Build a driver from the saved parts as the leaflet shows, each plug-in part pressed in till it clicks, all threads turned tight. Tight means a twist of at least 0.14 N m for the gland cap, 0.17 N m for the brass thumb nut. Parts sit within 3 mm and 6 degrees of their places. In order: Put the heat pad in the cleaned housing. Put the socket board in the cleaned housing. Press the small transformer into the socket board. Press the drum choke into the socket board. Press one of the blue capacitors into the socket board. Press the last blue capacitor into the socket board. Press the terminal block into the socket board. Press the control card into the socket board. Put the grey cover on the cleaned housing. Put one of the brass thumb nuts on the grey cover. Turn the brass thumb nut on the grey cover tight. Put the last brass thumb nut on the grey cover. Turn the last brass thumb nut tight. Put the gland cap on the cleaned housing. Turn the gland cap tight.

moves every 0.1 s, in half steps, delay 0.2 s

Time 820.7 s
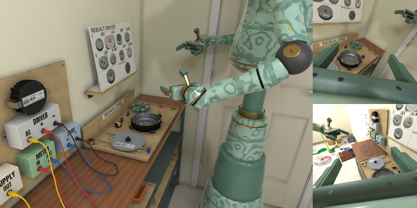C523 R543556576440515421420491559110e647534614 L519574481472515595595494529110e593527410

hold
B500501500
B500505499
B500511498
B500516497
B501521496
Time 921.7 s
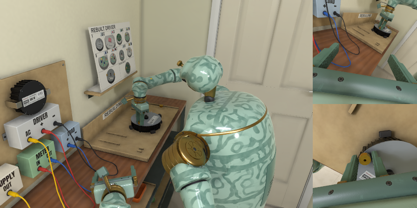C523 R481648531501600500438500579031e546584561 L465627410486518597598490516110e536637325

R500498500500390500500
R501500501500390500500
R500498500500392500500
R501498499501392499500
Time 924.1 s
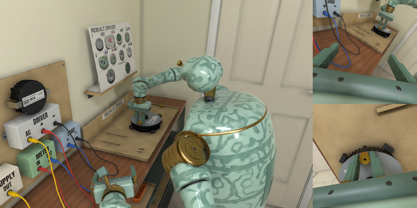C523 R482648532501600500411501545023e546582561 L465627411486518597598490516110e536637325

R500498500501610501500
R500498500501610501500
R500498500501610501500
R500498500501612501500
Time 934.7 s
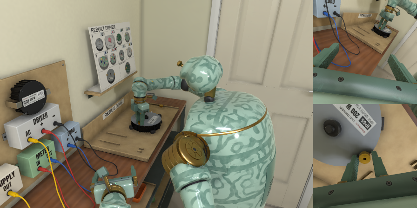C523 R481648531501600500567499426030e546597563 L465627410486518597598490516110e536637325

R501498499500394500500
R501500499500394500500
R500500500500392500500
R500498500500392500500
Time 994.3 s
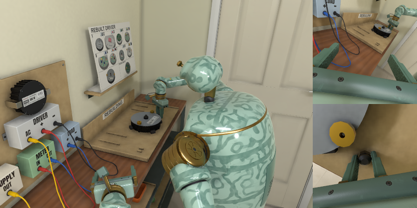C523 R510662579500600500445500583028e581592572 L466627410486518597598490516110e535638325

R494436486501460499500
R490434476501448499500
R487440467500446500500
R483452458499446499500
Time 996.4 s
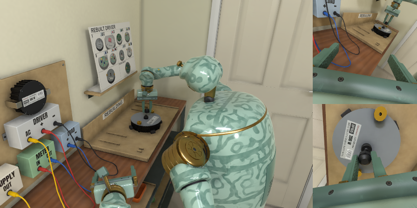C523 R490640551501600500401501489028e560579566 L465627410486518597598490516110e536638325

R500514500
R501514499
hold
R501502499500508500500
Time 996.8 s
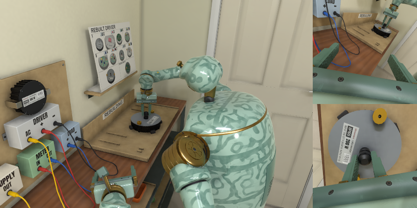C523 R489644550500600500401500489028e559581567 L465627410486518597598490516110e535638325

R501502499500546500500
R501502499500586500500
R501502499499606501500e501504501
R501502499499612501500
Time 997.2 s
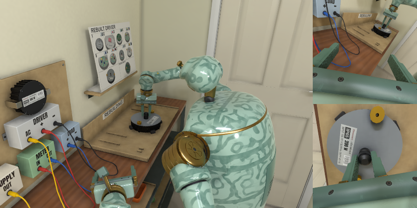C523 R489645550500600500400500495028e559582567 L466627410486518597598490516110e535638325

R501502499499612501500
R501502499499612501500
R500502500499612501500
R500502500499612501500
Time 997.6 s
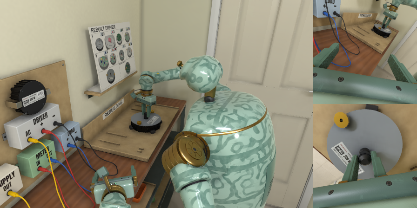C523 R489645550500600500433500574028e559583567 L466627410486518597598490516110e536638325

R500502500499612501500
R500502500499612501500
R500500500499612501500
R500500500499612501500
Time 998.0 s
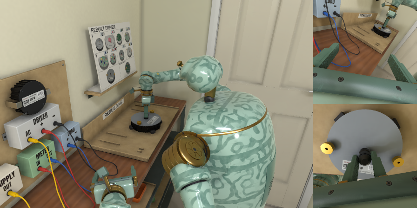C523 R489645550501600500510500599028e559586568 L466627410486518597598490516110e536638325

R500500500500612503500
R500500500500610503500
R500500500499610501500
R501500501499610501500
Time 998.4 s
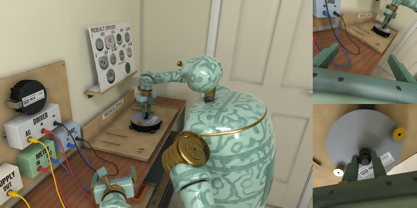C523 R489645550501600500581499559028e559589568 L465627410486518597598490516110e536638325

R501500501500610503500
R501500501500612503500
R500500500500612503500
R500500500500610503500
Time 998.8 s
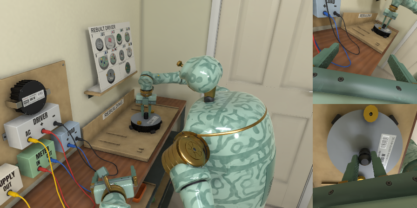C523 R489645550501600500600499491028e559593568 L465627410486518597598490516110e536638325

R501500499500610503500
R503500500500610503500
R501500499499610501500
R501500499500602500500
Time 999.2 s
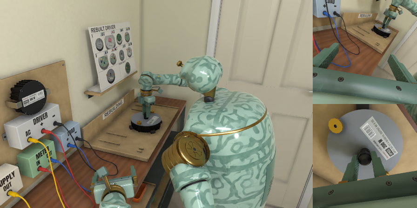C523 R489645550501600500551500414028e559597569 L465627410486518597598490516110e535638325

R501500499500564500500e500504500
hold
R501500499500504500500
hold
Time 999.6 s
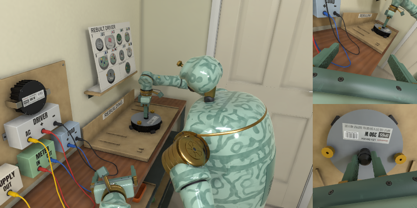C523 R489645550500600500486500401028e558600569 L465627411486518597598490516110e535638325

hold
R501500499500498500510
R501500499500498500507
R500500500500492500500
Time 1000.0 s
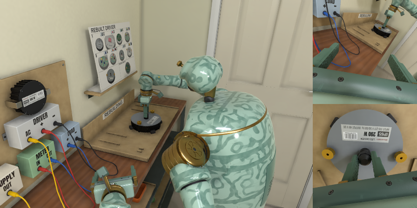C523 R489645550500600500483500401028e558599569 L465627410486518597598490516110e535638325

R500498500500456500500
R500498500500416500500
R501498499501396501500
R501500499500392500500
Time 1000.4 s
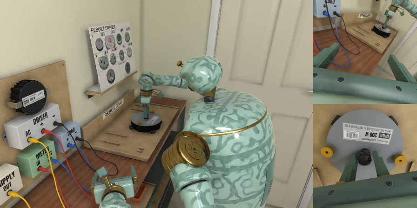C523 R489646550501600500491500400035e558599569 L466627410486518597598490516110e536638325

R501498501500394500500
R500498500500394500500
R500498500500392500500
R500498500501392501500
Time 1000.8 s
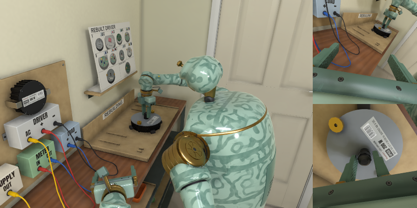C523 R489646550500600500570499428035e559595569 L465627410486518597598490516110e536638325

R501500499503394500500
R501498499501394499500
R500498500500392500500
R500498500500392500500
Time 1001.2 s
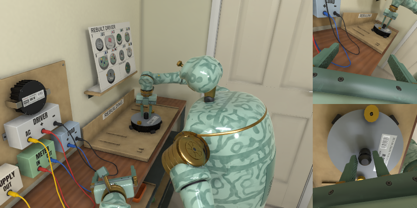C523 R489646550500600500600500501035e559592568 L466627410486518597598490516110e536638325

R503500500500394500500
R500498500500394500500
R500500500500392500500
R500500500501392501500
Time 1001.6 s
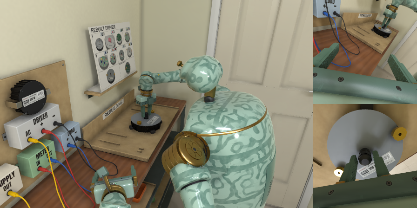C523 R489646550500600500568500573035e559589568 L465627410486518597598490516110e536638325

R501498499501394501500
R501498499501394499500
R500498500501394499500
R500500500500392500500
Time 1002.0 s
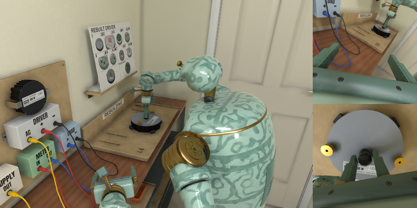C523 R489646550500600500495500600035e560586568 L465627410486518597598490516110e536638325

R501498501500392500500
R500498500500394500500
R501498499501394499500
R501500499501392499500
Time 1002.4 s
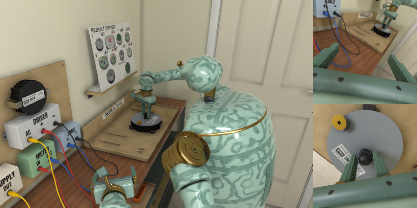C523 R489646550500600500424500565035e559583567 L466627410486518597598490516110e536638325

R500500500500392500500
R500498500500394500500
R500498500500394500500
R501500499501398499500
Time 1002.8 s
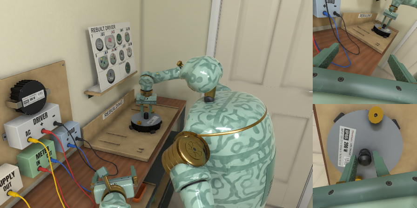C523 R489646550500600500401500490035e559581567 L465627410486518597598490516110e536638325

R501500499501426499500
R500498500500458500500
R500498500500482500500
hold
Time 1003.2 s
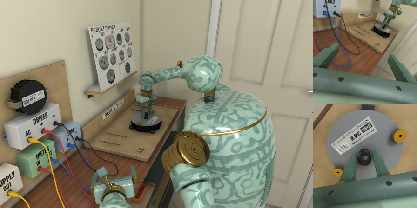C523 R489646550500600500431500428035e559580566 L465627410486518597598490516110e536638325

hold
R500500500500500500481
hold
hold
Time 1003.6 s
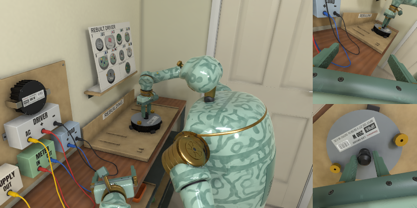C523 R489646550500600500437500423035e559579566 L465627410486518597598490516110e536638325

hold
R501498499500508500500
R501498499499546501500
R501498499499586501500
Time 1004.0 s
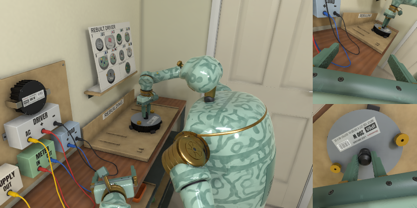C523 R489646550500600500437500422028e559579566 L466627410486518597598490516110e536638325

R501498499499604501500
R501498499499608501500e501504501
R500498500499608501500
R500498500499608501500
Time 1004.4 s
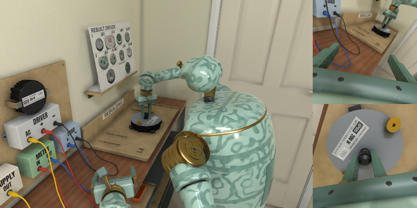C523 R489646550501600500406501466028e559581566 L465627410486518597598490516110e536638325

R500498500500608503500
R500498500500608503500
R500498500500606503500
R500498500500608503500
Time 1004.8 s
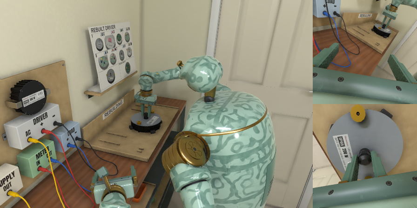C523 R489646550501600500411501545028e559582567 L465627410486518597598490516110e536637325

R500498500500608503500
R500498500500608503500
R500498500501608501500
R501498501501608501500
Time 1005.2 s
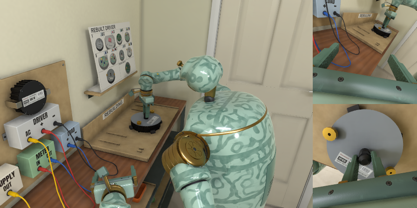C523 R489646550501600499471501596028e559585567 L465627410486518597598490516110e536637325

R500498500501608501500
R501498499501608501500
R501498499500608500500e501506501
R501498499500608500500
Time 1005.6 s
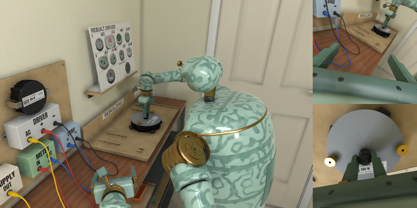C523 R489646550501600500549500587028e559588568 L465627410486518597598490516110e536637325

R501498499500608500500
R501498499499608501500
R501498499499608501500
R501498499499608501500
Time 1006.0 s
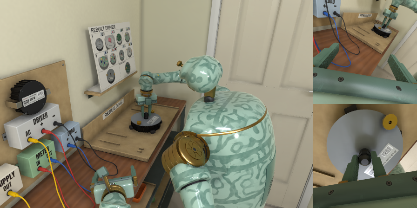C523 R489646550501600500597499524028e559590568 L465627410486518597598490516110e536638325

R501498499499608501500
R501498499499608501500
R501496499499608501500
R501496499500608503500
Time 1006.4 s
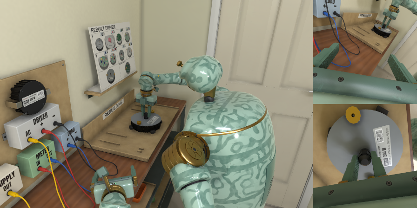C523 R489646550501600500584499446028e559594569 L465627411486518597598490516110e536638325

R501496499501608501500
R501496499500600500500
R500496500499562501500
R500496500500522500500
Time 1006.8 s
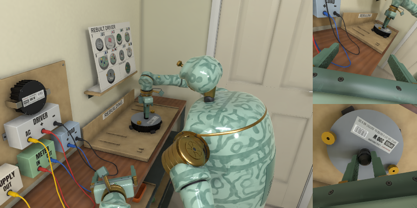C523 R489646550501600500518500402028e559598569 L465627411486518597598490516110e535638325

hold
hold
R501496499500500500510
R501496499501500501507
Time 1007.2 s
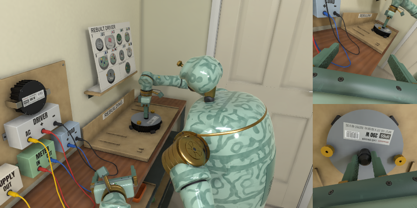C523 R489646550501600500490500400028e559600569 L465627411486518597598490516110e536638325

hold
R500500500
R500500500499476499500
R501500499500432500500
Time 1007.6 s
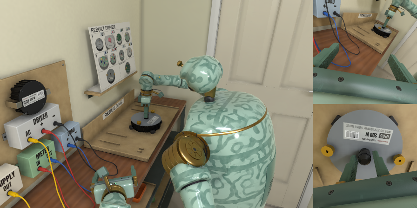C523 R489645550500600500490500400035e559599569 L466627410486518597598490516110e536637325

R501500499500402500500
R500498500500394500500
R500498500500394500500
R501500499501394499500
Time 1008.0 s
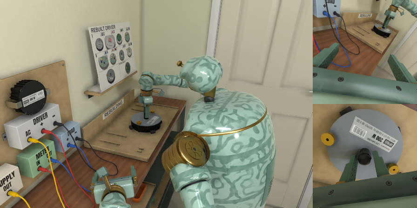C523 R489646550500600500533500406035e559597569 L466627410486518597598490516110e536638325

R500498500503392500500
R500498500500392500500
R503498500500394500500
R500498500500394500500
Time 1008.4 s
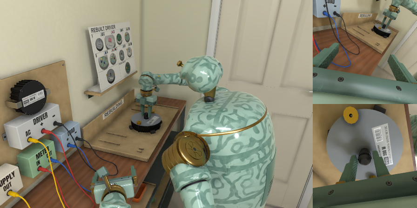C523 R489646550500600500591500459035e559594569 L465627410486518597598490516110e536638325

R500500500500392500500
R500500500500392500500
R501498499501394501500
R500498500501394501500
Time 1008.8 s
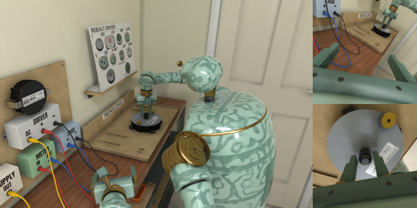C523 R489646550500600500596500527035e559590568 L466627410486518597598490516110e536638325

R501498499501392499500
R500498500501392499500
R501498499500394500500
R501500501500394500500
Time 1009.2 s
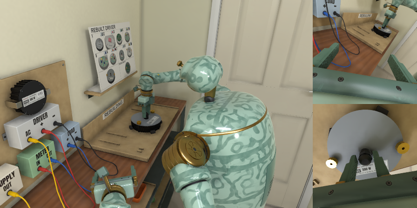C523 R489646550500600500537500593035e559587568 L466627410486518597598490516110e536638325

R501498501500392500500
R500500500500392500500
R501498499500394500500
R501498499500394500500
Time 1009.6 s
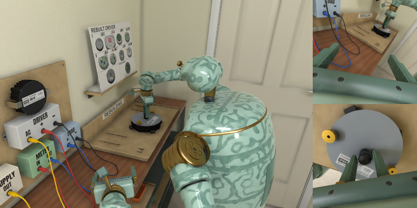C523 R489646550500600500459500591035e559585567 L466627410486518597598490516110e536638325

R500498500500392500500
R500500500501392499500
R500500500503394500500
R501500499500394500500
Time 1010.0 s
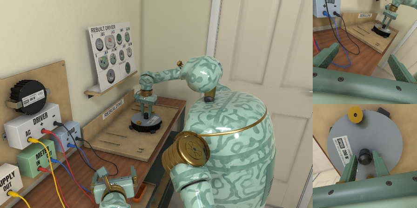C523 R489645550500600499406500533035e559583567 L466627410486518597598490516110e536638325

R501498499500392500500e499484496
R500498500500392500500
R500498500501410499500
R500498500501444499500
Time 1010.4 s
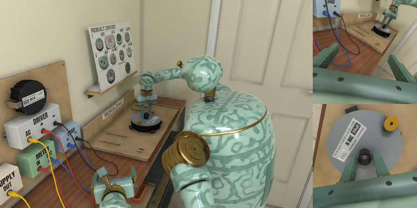C523 R489646550500600500411500455035e559580566 L466627410486518597598490516110e535638325

R501500499500472500500
hold
R501498501500498500500
hold
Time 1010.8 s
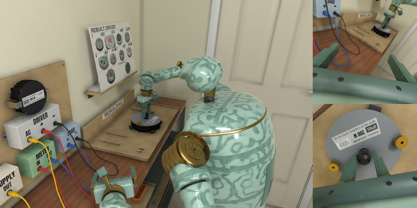C523 R489646550500600500440500420035e559579566 L465627410486518597598490516110e535638325

R501498499500500500481
R501500499
hold
hold
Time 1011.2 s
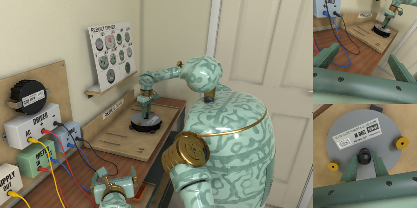C523 R489645550500600500442500418032e559578566 L465627410486518597598490516110e535638325

R501500499500526500500
R501500499500568500500
R501500499499598501500
R501500499499608501500
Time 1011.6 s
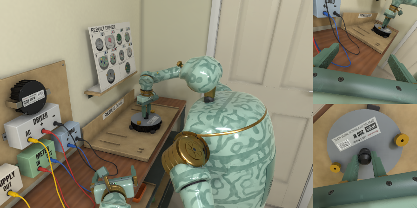C523 R489645550500600500431500428028e559579566 L465627410486518597598490516110e535638325

R501500499499610501500
R501500499499610501500
R501500499499608501500
R499500499499608501500
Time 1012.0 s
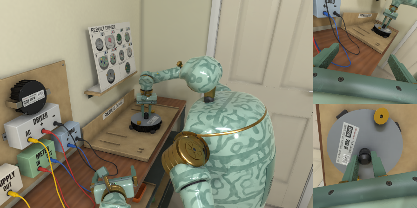C523 R489646550501600500400501500028e559581566 L465627410486518597598490516110e535638325

R499500499499610501500
R500500500500610503500
R500498500500610503500
R500498500500608503500
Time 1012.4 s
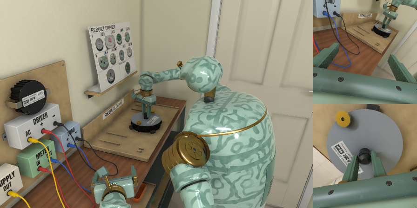C523 R489646550501600500432501573028e559583567 L466627410486518597598490516110e535638325

R500498500500608503500e501506501
R500498500500610503500
R500498500501610501500
R500498500500610500500
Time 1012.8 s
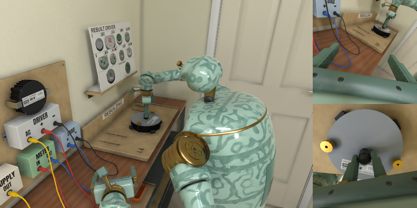C523 R489646550501600500497500600028e559585568 L466627410486518597598490516110e536638325

R500498500499610501500
R500498500500608500500
R500498500500608500500
R500498500500610503500
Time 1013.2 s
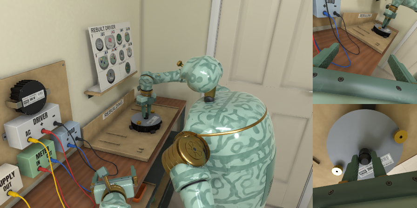C523 R489646550501600500578500562028e559588568 L465627410486518597598490516110e536637325

R500498500500610503500
R500498500499610501500
R501498499499610501500
R501498499499608501500
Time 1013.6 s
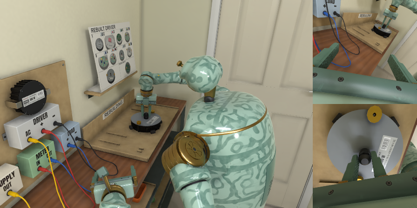C523 R489646550501600500600499495028e559592568 L465627410486518597598490516110e536637325

R501498499499608501500
R501498499500610503500
R501498499500610500500
R501498499500610500500
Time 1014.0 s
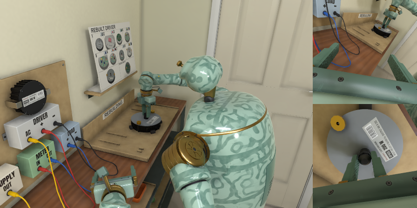C523 R489646550501600500556499417028e559595569 L465627411486518597598490516110e536637325

R501498499500584500500
R501498499500540500500
Re500494500
hold
